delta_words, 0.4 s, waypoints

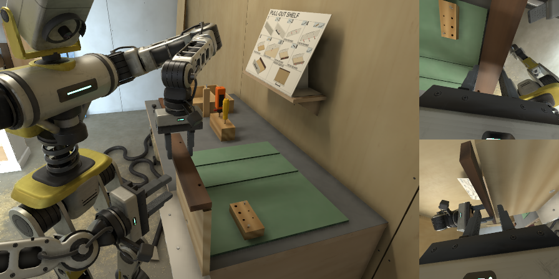R -90 377 462, 60 0 80, 0 100 0, 37. L -71 363 594, -1 100 1, -95 0 -30, 44. Base. Camera 1431, 1 48 88, 100 -2 0

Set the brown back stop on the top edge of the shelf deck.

L down 3 tipaway 0 close 10 B500500500
